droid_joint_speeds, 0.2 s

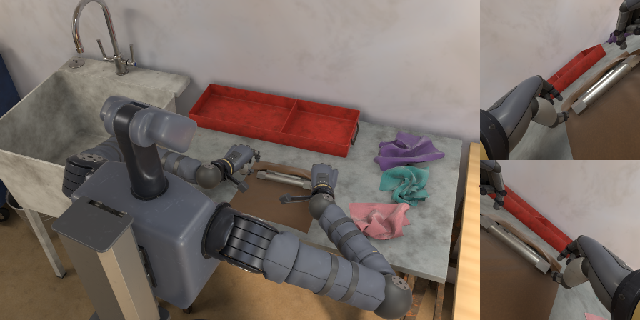R joints 32 62 -55 122 -2 -36 68, 547 -192 39, 53 20 -83, 78 28 56, 14, tips 15 27 124, 15 67 125, 7 44 74, -10 40 66, -22 39 59. L joints 57 29 -89 121 -13 -84 86, 525 17 40, 55 -8 -83, -82 11 -55, 14, tips 15 -27 125, 15 -67 125, 7 -44 74, -10 -41 65, -21 -39 59. Torso joints 607. Base. Camera -472 -558 1141, 62 39 -68, 48 -87 -6

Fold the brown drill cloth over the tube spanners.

[0.30, 0.13, -0.15, 0.16, 0.51, -0.22, -0.25, 0.82, 0.004, -0.012, 0.000, 0.001, 0.017, 0.000, 0.000, 0.000, 0.000, 0.000, 0.000, 0.000, 0.000, 0.000, 0.000, 0.08, 0.01, 0.11, 0.15, 0.31, -0.11, -0.14, 0.82, -0.001, 0.015, -0.001, 0.000, -0.012, -0.001, 0.000, 0.000, 0.000, 0.000, 0.000, 0.000, 0.000, 0.000, 0.000, 0.000, 0.000, 0.000, 0.00]
